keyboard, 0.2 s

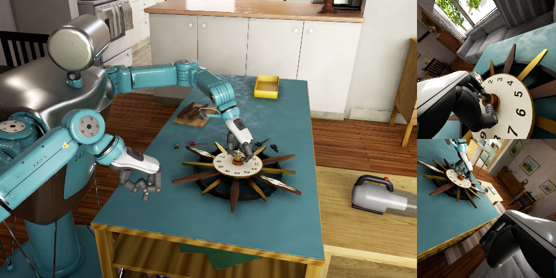R -140 493 652, 0 100 0, 97 0 23, 0, tips 21 44 80, 17 48 125, 6 43 74. L 106 598 994, -1 100 1, -70 -1 71, 11, tips 18 -28 106, 18 -64 108, 7 -44 64. Base. Camera 655, 1 47 88, 100 -1 0

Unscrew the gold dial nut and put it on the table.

L> w2 q22 x11
